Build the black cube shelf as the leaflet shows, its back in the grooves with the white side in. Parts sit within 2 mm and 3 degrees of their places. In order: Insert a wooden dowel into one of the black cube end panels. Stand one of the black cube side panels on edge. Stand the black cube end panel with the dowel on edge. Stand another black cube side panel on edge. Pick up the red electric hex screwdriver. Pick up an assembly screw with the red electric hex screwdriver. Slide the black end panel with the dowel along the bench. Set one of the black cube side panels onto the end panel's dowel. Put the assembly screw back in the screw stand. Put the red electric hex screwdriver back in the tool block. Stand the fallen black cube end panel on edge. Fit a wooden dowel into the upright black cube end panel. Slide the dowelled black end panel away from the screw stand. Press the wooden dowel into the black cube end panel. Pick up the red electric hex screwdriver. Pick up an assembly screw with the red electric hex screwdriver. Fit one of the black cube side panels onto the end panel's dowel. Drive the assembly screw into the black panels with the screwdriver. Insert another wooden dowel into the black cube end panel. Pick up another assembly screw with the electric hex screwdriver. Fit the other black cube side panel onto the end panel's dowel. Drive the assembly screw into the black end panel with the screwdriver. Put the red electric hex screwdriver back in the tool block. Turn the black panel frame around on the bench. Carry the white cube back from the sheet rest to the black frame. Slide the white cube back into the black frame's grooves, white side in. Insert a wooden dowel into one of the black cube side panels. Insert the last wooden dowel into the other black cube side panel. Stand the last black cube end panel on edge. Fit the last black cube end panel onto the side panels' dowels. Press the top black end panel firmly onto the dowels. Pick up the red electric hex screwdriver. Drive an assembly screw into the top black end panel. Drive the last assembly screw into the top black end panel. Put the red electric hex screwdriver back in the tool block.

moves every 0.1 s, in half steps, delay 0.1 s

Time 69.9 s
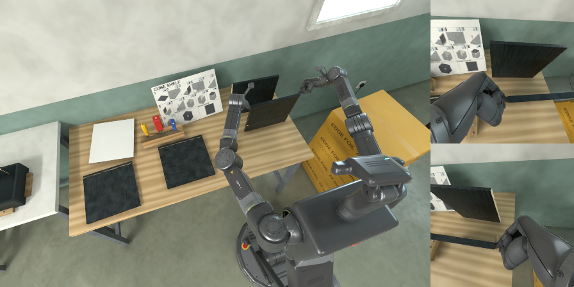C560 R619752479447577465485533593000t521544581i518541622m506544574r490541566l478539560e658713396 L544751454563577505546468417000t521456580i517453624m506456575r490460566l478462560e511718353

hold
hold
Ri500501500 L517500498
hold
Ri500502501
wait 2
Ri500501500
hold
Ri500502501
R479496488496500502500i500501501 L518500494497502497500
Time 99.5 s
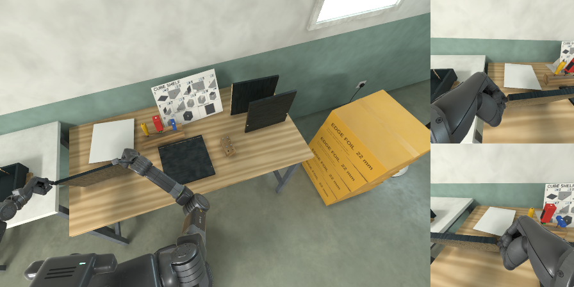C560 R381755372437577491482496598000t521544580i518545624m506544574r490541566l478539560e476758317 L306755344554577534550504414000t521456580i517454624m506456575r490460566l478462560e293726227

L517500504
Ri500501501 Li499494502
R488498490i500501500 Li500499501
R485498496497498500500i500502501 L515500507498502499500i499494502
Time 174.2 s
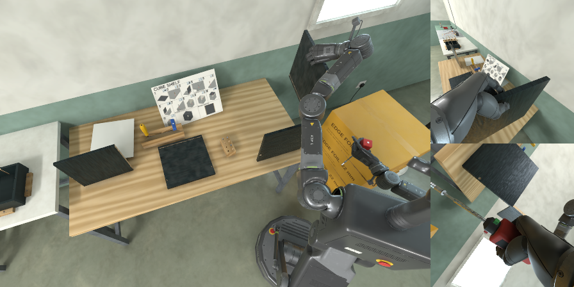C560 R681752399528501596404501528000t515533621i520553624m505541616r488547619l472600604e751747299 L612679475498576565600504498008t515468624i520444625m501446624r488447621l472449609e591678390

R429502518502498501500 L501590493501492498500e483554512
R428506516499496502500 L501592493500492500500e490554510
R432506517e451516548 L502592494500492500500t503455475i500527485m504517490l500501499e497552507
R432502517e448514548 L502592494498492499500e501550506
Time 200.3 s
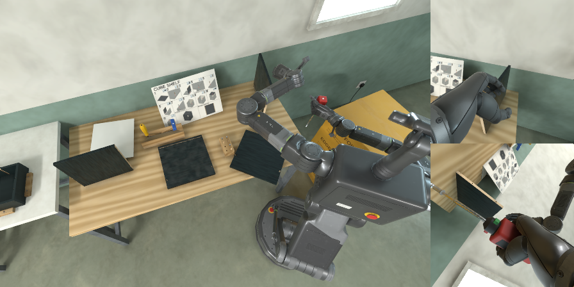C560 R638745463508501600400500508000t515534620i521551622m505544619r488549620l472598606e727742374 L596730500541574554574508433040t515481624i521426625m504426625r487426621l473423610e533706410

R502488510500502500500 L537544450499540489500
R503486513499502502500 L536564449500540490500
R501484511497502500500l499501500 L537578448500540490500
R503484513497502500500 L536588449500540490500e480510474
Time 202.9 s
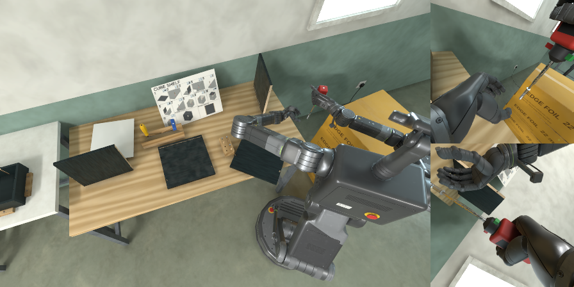C560 R639738473513503599401501513000t515535620i521551622m505544619r488549620l472600605e723733380 L625786464581558489487500401040t515481624i521426625m504426625r487426621l473423610e529723402

Lt500501500i500498500
Lt500507502i499491502m500509497r500505498l500501499
Lt500518501i497480501m501522480r501519487l502515496
Lt500526499i495474498m502528461r502534464l506533481
Lt500523497i496479496m502518457r503527456l506533464
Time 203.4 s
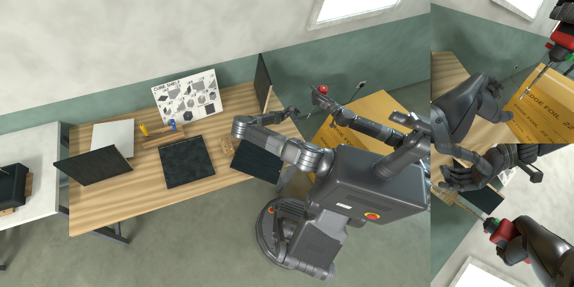C560 R639738473513503599401501513000t515535620i521551622m505544619r488549620l472600605e723733380 L625786464581558489487500401048t515489626i520415627m504438618r488434617l473429608e529724402

Lr501512466l502519458
Li499496499l501505475
Lm500500497r500500495
Lt500501500r500499496l500499496
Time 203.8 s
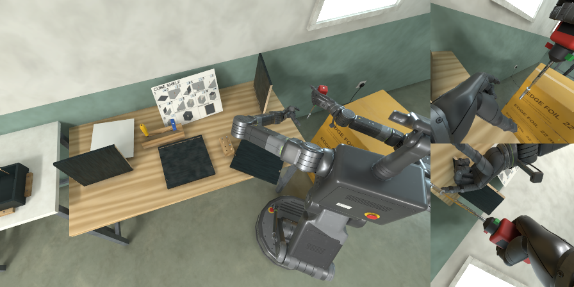C560 R639738473513503599401501513000t515535620i521551622m505544619r488549620l472600605e723733380 L625786464581558489487500401072t515511623i515394623m506456575r490461571l479462564e529724402

Lr500499496
Ri498476487r501497499l499500500 B499502502
Ll501500499 B496509509
Lr500500499 B491519519
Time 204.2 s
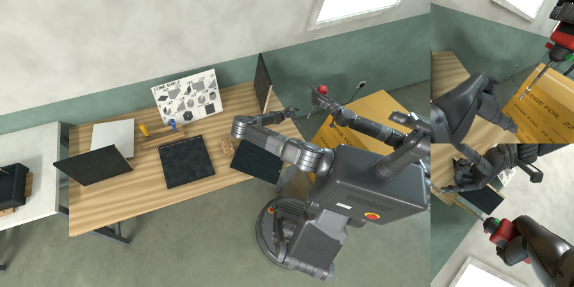C560 R639738473512503599401501512000t515535620i521551622m505544619r489549620l472600605e723733380 L624786464581558489487500401073t515512623i515394624m506456575r490460567l478461560e529724402

Rr500498499l499499500 B485529529
B481538538
B477545545
Ri498476487l499500500 B474550551
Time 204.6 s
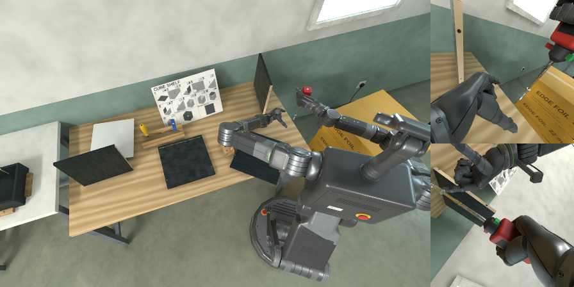C560 R617738471505503600400501505000t516535620i521551622m505544619r488549620l471597606e707733385 L603786461581558495494500400072t515512623i515394624m506456575r490460566l479461560e511723391

B471554556
B470556557
B469556557
Rr500498499l501500500 B470555556
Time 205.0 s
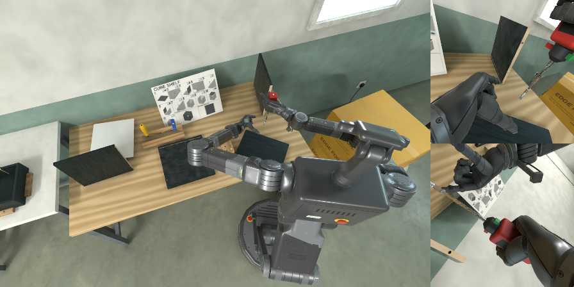C560 R564738460488503599401501488000t516535620i521551622m505544619r488548620l471596607e673733391 L552786448581558509512500401072t515512623i515394624m506456575r490460566l479461560e479724367

B473551553
B476546548
Rl500501499 B480539540
B484532532
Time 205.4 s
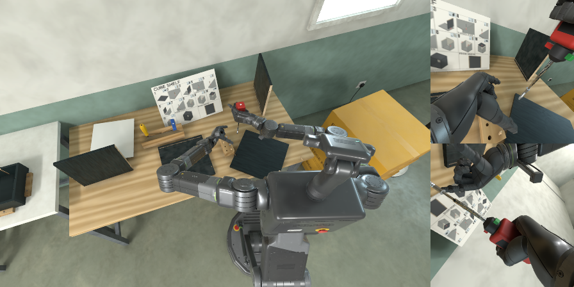C560 R522738443473503596404501473000t516535620i521551622m505544619r488548620l472596606e639733391 L512786430579558521526500403072t515512623i515394624m506456575r490460566l479461560e451724339

B489522522
Rl499500500 B494512512
hold
hold
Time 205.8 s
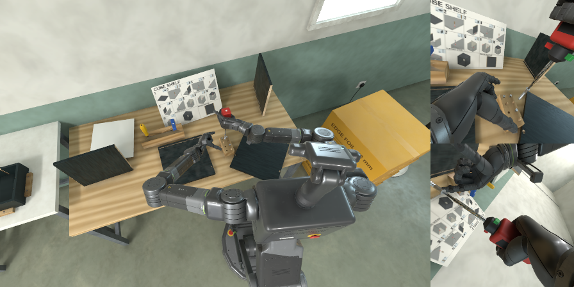C560 R507738435468503595405501468000t516534620i521551622m505544619r488548620l472595607e624734390 L498786422578558526532500405072t515512623i515394624m506456575r490460566l479461560e439724324

hold
hold
hold
hold
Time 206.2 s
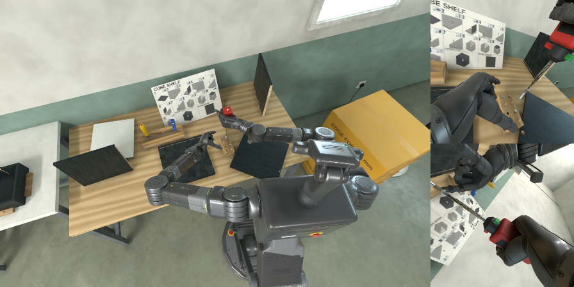C560 R508738437468503595405501468000t516534620i521551622m505544619r488548620l472594607e624733390 L499786423577558525531500405072t515512623i515394624m506456575r490460566l479461560e439724324

hold
hold
hold
R503518497 L503510497t500495502i500505502
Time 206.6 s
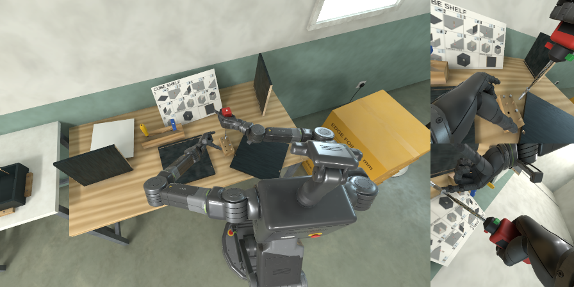C560 R507738436468503595405501468000t516534620i521551622m505544619r488548620l471594607e623733390 L498786422577558526532500405072t515512623i515394624m506456575r490460566l479461560e439724324

R502540494 L501524496t500489502i500511502
R501570493r500499500l500502499 L501542493t500489501i500511501
R502580494 L502548491t500488500i500512500
R502578494 L503546493501500498500t500491500i500511500
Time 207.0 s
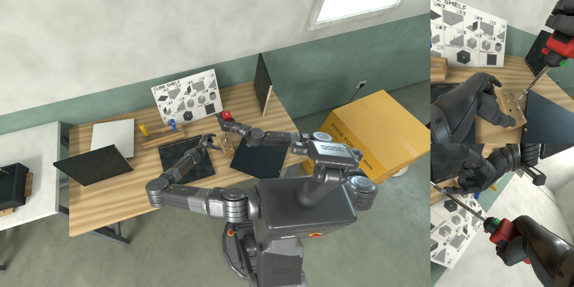C560 R507747436468503595405501468000t516534620i521551622m505544619r488549620l472595607e623739387 L498791422577558525531500405055t515501625i515406625m506456575r490460566l479461560e440727324

R502558494 L502532494t500490500i500512500
R503530497r501497499l500502499 L503516497t500489500i500512500
Lt500490500i500511500
Lt500491500i500512500
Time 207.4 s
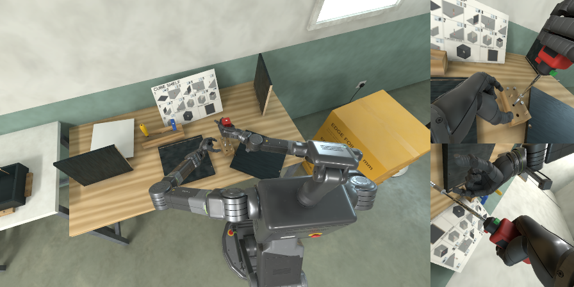C560 R507758435468503595405501468000t516534620i521551622m505544619r488549620l472595607e622749381 L498798421578557526531500405037t515490625i515420626m506456575r490460566l479461560e442733323

R503496497 Lt500491500i500512500
Ri498476488r500499500l499503499 Lt500491500i500506500
Lt500490500i500505500
Rr500498499l499503498 Lt501488497i502514496m500500498r500499498l500500499
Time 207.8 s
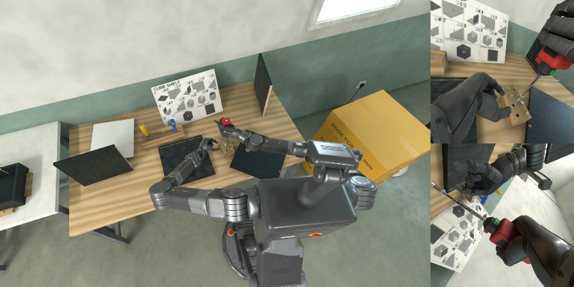C560 R507758435468503595405501468000t516534620i521551622m505544619r489549621l472596607e622750381 L498798421578557526531500405019t515478625i515433626m506456575r490460566l479461560e442733323

Rt502531487r500497499l500503498 Lt500498500i500502500m500501500r500499500l500501500
Lt500495499i500503499l500501500
Ri498474486l500502499 Lt501485495i502512495m500500498r500500498l500500498
Lt500501501i499497501m500499500r500501500l500499500
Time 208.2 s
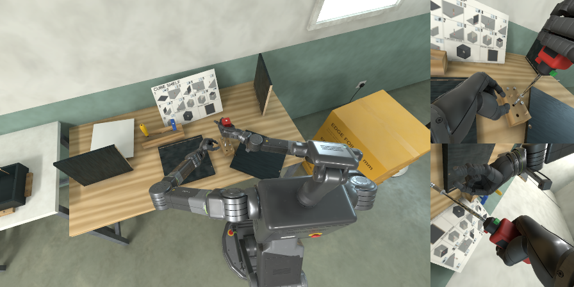C560 R507758435468503595405501468000t515534620i521552623m505544619r488549621l472598606e622750381 L498798421578557526531500405005t515468624i516441624m506457574r490459566l479461560e442733323

Rr501496498l499502499 Lt499506502m500500501r500500501
hold
R503498500
R503502503i498475487r500498499l499502499 Lt500501500
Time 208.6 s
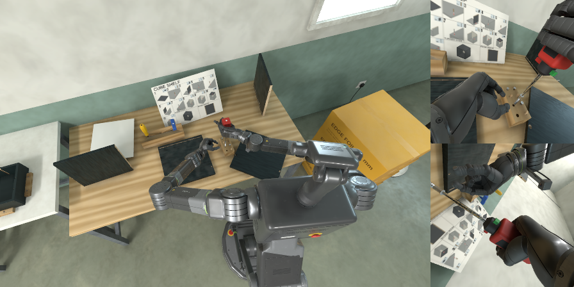C560 R507758435468503595405501468000t515534620i521552623m505544619r488548621l472598606e622750381 L498798421578557526531500405008t515470624i515437625m506457575r490460566l478461560e442733323

R503508503497500500500
R503510500 Li500499500
R501510498
R501510498
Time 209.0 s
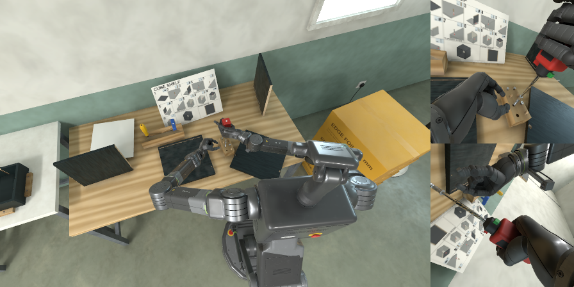C560 R507760436468504595405501468000t515534620i521552623m505544619r488549621l471599605e622751380 L498798421578557526531500405009t515470624i515437626m506457575r490460566l478460560e442733323

R503508497
hold
hold
hold
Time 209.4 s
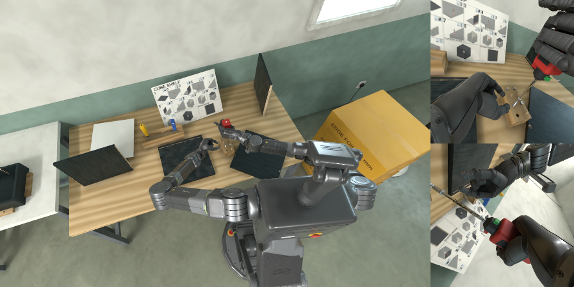C560 R507762436468504595405501468000t515534620i521552623m505544619r488549621l471599605e621752379 L498798421578557526531500405009t515470624i515436626m506457575r490460566l478460560e442733323

R503500500 L507500501
R501504498 L512504502500502500500
R501510498 L519508502
R501514498 L522512505
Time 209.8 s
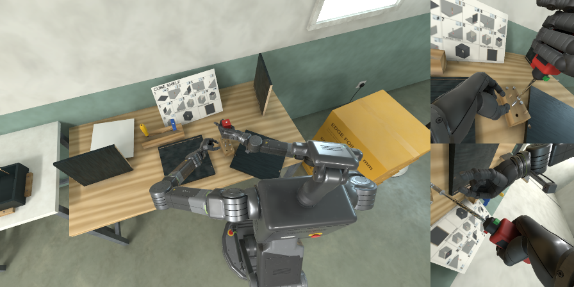C560 R507763436468504595405501468000t515534620i521552623m505544619r488549621l471599605e621753378 L499798421578557525531500405009t515470624i515436626m506457575r490460566l478460560e443734323

R501516498 L523514506
R503516497e493508492 L523514506
R503512497t503531487i498474486e494506495 L523512503
R503512497e495506493 L523514503
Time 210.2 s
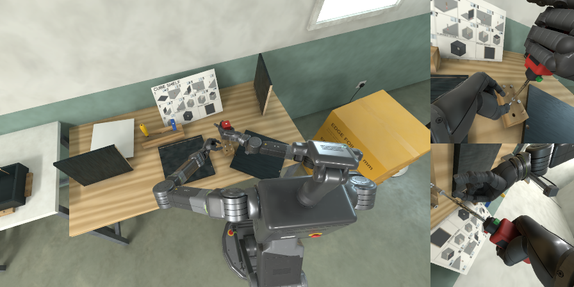C560 R507766436468504595405501468000t515534620i521552623m505544619r488549621l471599605e620755376 L503801423578557525530500405009t515470624i515436626m506457575r490460566l478460560e445737325

R501508498e494506495 L523514506
R501508498e494506495 L523512506
R503506500500502500500e495504496 L522510505
R503506497 L516508503
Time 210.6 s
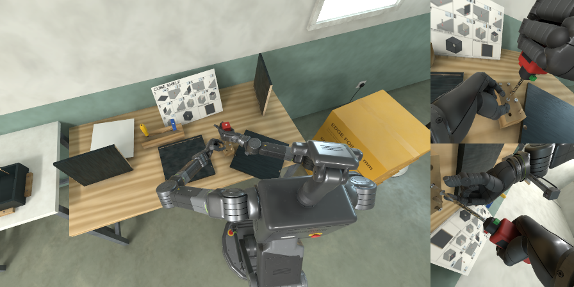C560 R507769436468504595405501468000t515534620i521552623m505544619r488549621l471599605e620757375 L508804424578557525530500405009t515470624i515436626m506457575r490460566l478460560e448741327

L513506503
R501500498 L510504500
R503498500
hold
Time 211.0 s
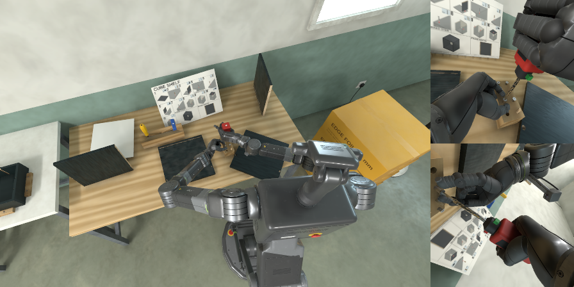C560 R507769436469503595405501469000t515534620i521552623m505544619r488549621l471599605e619758374 L510806425578557525531500405009t515470624i515436626m506457575r490460566l478460560e449744327

hold
hold
hold
hold
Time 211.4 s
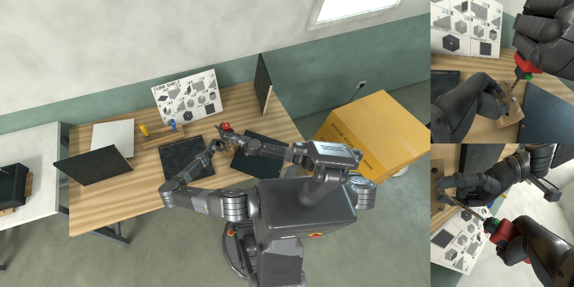C560 R507770436469504595405501469000t515534620i521552623m505544619r488549621l471599605e619758373 L510806425578557525531500405009t515470624i515436626m506457575r490460566l478460560e449744327

Lt500497500i500503500
Lt500495500i500505500
Lt500495500i500506500
Lt500495500i501506500
Lt500495500i500503500
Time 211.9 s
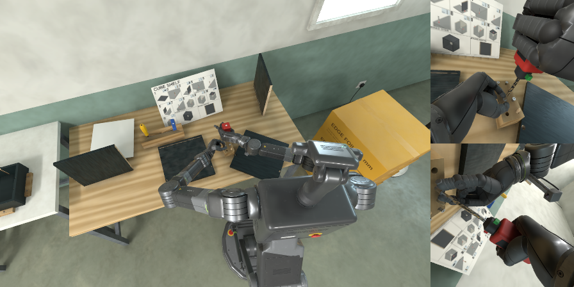C560 R507770436469504595405501469000t515534620i521552623m505544619r488549621l471599605e619758373 L510806425578557525531500405003t515466625i516440626m506457575r490460566l478460560e449744327

R501496498r501497499l501500500 Lt500495500i500500499
Lt500497499i501506498m500500499r500500499
Lt500496498i501509497m500500497r500500497l501500498
hold
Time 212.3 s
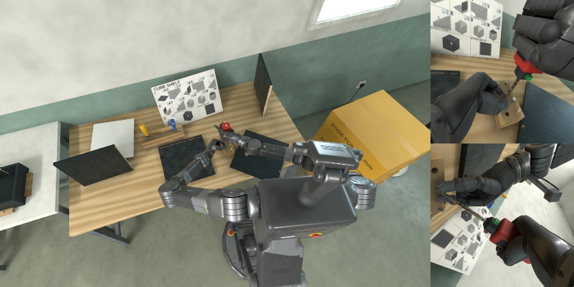C560 R507770436469504595405501469000t515534620i521552623m505544619r489549621l472599605e619758373 L510806425578557525531500405000t515463625i516442626m506457575r490460566l478460560e449744327

Lt500494498m500500497r500500497l501500497
Lt501495499i501505499m500500497r500500497
Lm500500497l500500498
Lm500500497r500499498l500499498
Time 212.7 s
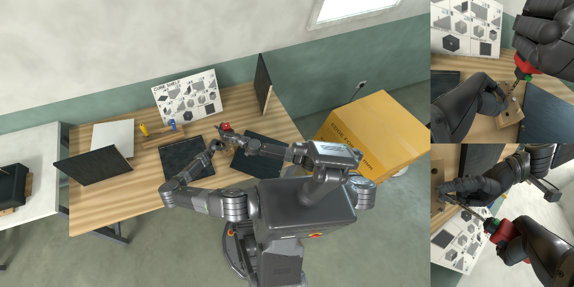C560 R507770436469504595405501469000t515534620i521552623m505544619r489549621l472600605e619758373 L510806425578557525531500405000t515463624i516445625m506456571r490460562l479460557e449744327

hold
Lt500497499
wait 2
Rt504531487i499474485l499500500 Lt500496498
Lt500495498i501505498r500499499
Lm500500499l500500499
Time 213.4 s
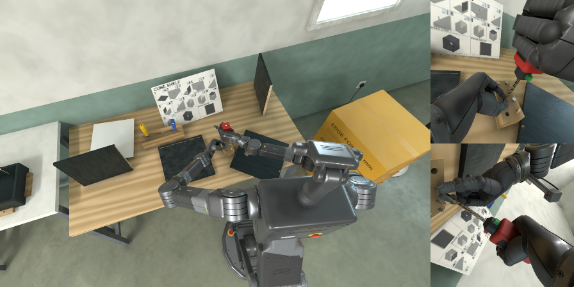C560 R507770436469504595405501469000t515534620i521551622m505544619r489549621l472600605e619758374 L510806425578557525531500405000t516463624i516445626m506456568r490459561l479459555e449744327

hold
Ri499476487l500499500 Li500505499r500500499
hold
hold
R501492498l499500500
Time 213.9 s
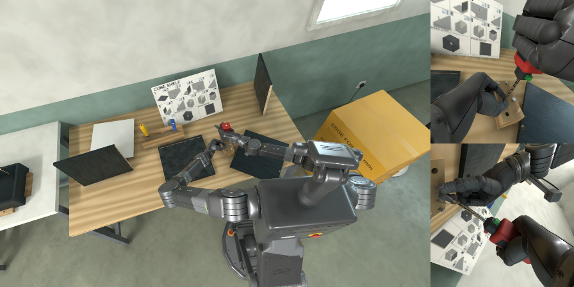C560 R507770436469504595405501469000t516534620i520550622m505544619r489549621l472596607e619758374 L510806425578557525531500405000t516462624i516445626m506456567r490458559l478459554e449744327

R501486498
R501480498
R503476497
R503476497500500500500
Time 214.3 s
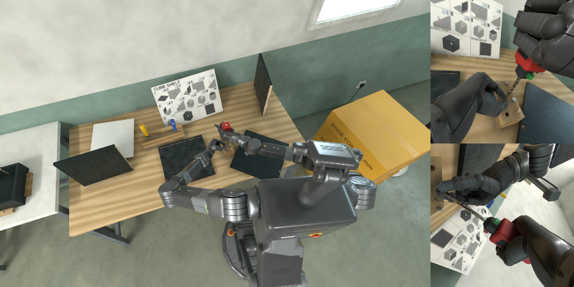C560 R507769436469504595405501468000t516534620i521550622m505544619r489548621l472595607e620757375 L510806425578557525531500405000t516462624i516446626m506456567r490458559l478459554e449744327

R503476497
R501476498
R501476498
R501474498
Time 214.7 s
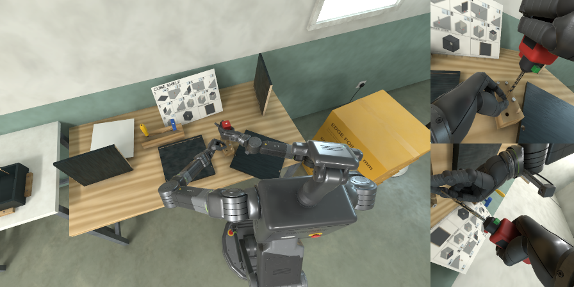C560 R507764436469503595405501468000t516534620i521551622m505544619r489548621l472595607e621754377 L510806425578557525531500405000t516461623i516447625m506456567r490458559l478459554e449744327

R503478497
R501482498
R501492498500498500500
R501496498
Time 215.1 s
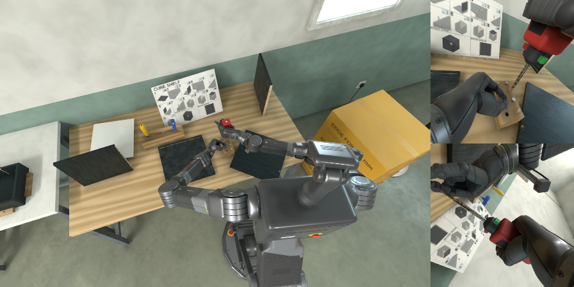C560 R507760436469503595405501468000t516534620i521551622m505544619r489548621l471595607e621751379 L510806425578557525531500405000t516461623i517447625m506456567r490458559l478459554e449744327

hold
hold
L501498498
hold
Ri499476488r500498499l500502499
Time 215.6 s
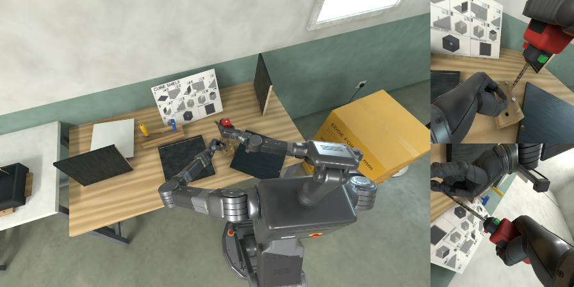C560 R507760436468503595405501468000t516534620i521551622m505544619r489548621l471595607e621751379 L510805425578557525531500405000t516461623i517447625m506456567r490458559l478459554e449744327

hold
Lt500498500
Lt500502501i500498500m500500502r500500502l500500502
Lt499507501i499492500m500499504r500501505
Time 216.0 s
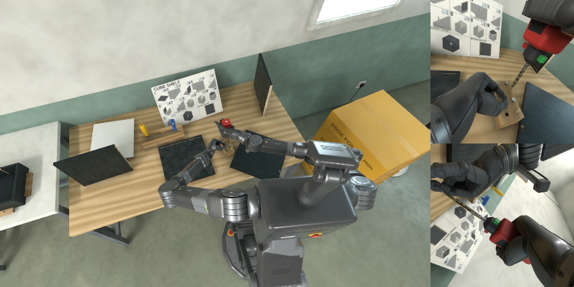C560 R507760436468503595405501468000t516534620i520552623m505544619r489548620l472595607e621751379 L510805425578557525530500405000t516461623i517448625m506456567r490458559l478459554e449743327

Lt499509501i499489501m500500505l501502504
Li498489501m500499503r500500503l501501504
Lm500500502r500500502l501501503
Rt502531487i499474486l500503499 Li499498500m500500502r500500502l500500502
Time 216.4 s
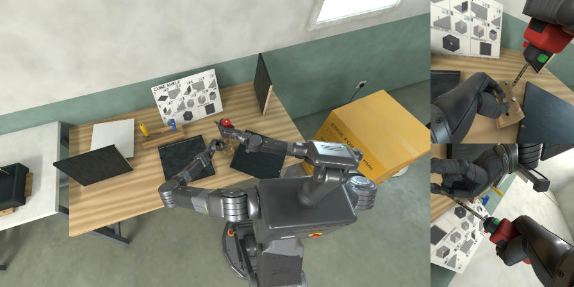C560 R507760436468503595405501468000t516534620i520552623m505544619r489548620l472596607e621751379 L510806425578557525531500405007t515469625i516438626m506456572r490459564l479461558e449744327

hold
Li500501500
Rl500504498
Lr500501500
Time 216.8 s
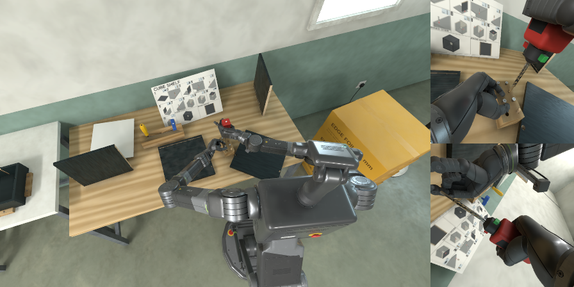C560 R507760436468503595405501468000t515534620i520552623m505544619r488549621l472599605e621751379 L510806425578557525531500405009t515470625i515436626m507456574r490459566l479461560e449744327

hold
Rl500502499
hold
hold
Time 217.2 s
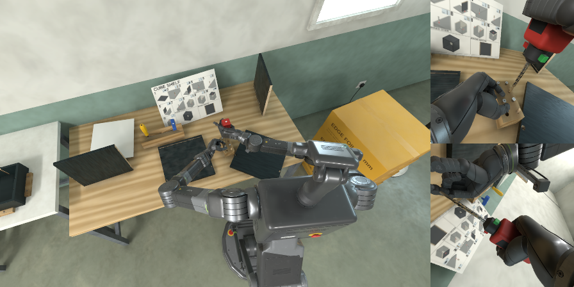C560 R507760436468503595405501468000t515534620i521552623m505544619r488549621l472602603e621751379 L510806425578557525531500405009t515470625i515437626m507456574r490460566l479461560e449743327

hold
hold
hold
hold
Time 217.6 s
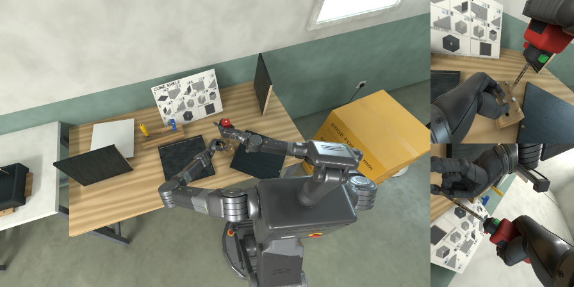C560 R507760436468503595405501468000t515535620i521552623m505544619r488549621l472603603e621751379 L510806425578557525531500405009t515470625i515437626m507456574r490460566l479461560e449743327

hold
R504470498 L500496497
R510446500498502499500 L497496497
R539436509500510500500t504531487l499499500 L494494495
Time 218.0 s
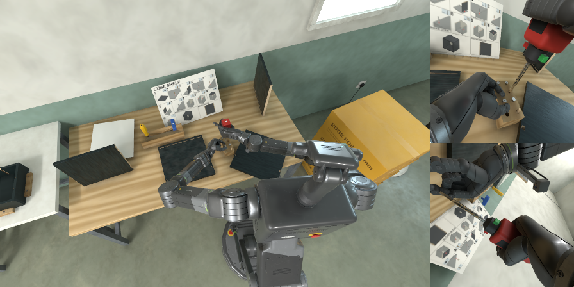C560 R507760436468503595405501468000t515535620i521552623m505544619r488549621l472603603e622750380 L510806425578557525531500405009t515470625i515437626m507456574r490460566l479461560e449743327

R574450516498518499500 L491492495
R605468523499524502500 L489488494
R615478526499528502500i499474486l501496502 L491486495
R618490526500530500500l502482507e572502491 L492488494
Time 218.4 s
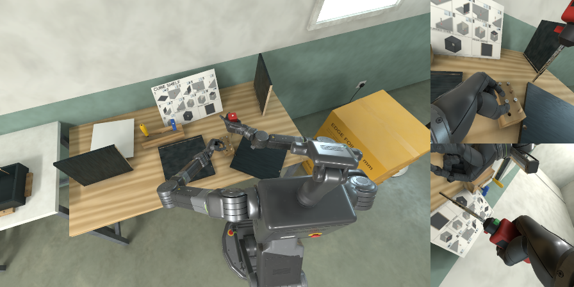C560 R519750439477503597403501477000t515535620i521552623m505544619r488549621l471602603e631744384 L508805424578557525531500405009t515470625i515437626m507456574r490460566l479461560e448742327

R617488527500530500500e567496490 L491490492
R615490529500528500500i499474485r500497499l500491503e567496487 L488490493
R615490529500528500500t504531487i499473485r500496499l499502500e565496483 L488488496
R617492527498528499500e562496481 L491488495
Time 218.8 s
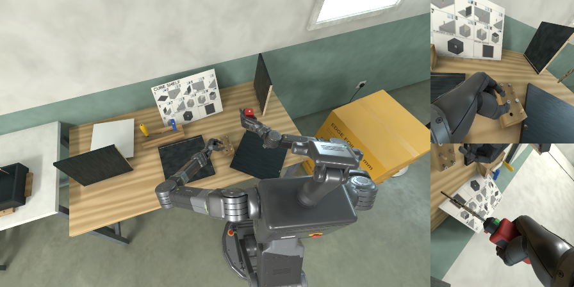C560 R542748444496503600400501496000t515534620i520551622m505544619r488548620l472586609e645745382 L505803423578557525531500405009t515470625i515437626m507456574r490460566l479461560e446740326

R618490529500530500500e559494481 L491488495
R618490529500530500500t504532486i499475486l501501500e558492480 L489488494
R617490527500530500500e555490480 L489488494
R615488529499530502500l501501499e553488479 L489488494
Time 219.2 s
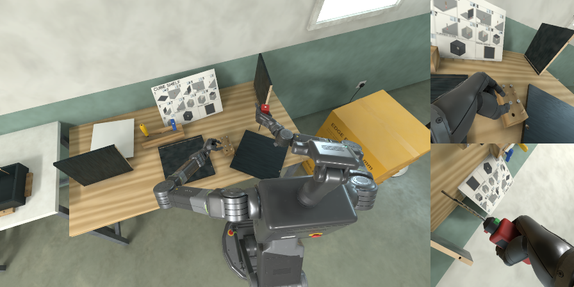C560 R565747450515503599401501515000t516534621i520551622m505544619r488548621l471591608e657744378 L503801423578557525531500405009t515470625i515437626m507456574r490460566l479461560e445738325

R615492529499530502500t503532486i499476487r501498499l500502499e550488479 L489490494
R617490530500528500500e549486478 L489490494
R618490529498528499500e548484479 L489488494
R620488530500530500500e545482480 L489486494
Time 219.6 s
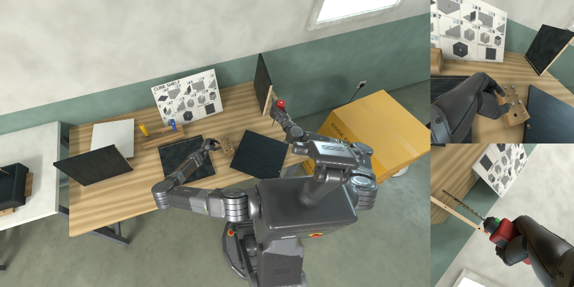C560 R588746456533504594406501533000t516534621i520551622m505544619r489548621l472592608e667741374 L501800422578557525531500405009t515470625i515437626m507456574r490460566l479461560e444735324

R615490529499530502500e539482480 L489488494
R595490523500524500500e531484484 L491490495
R571494517500518500500e522488489 L494494495
R538496507 L497496497
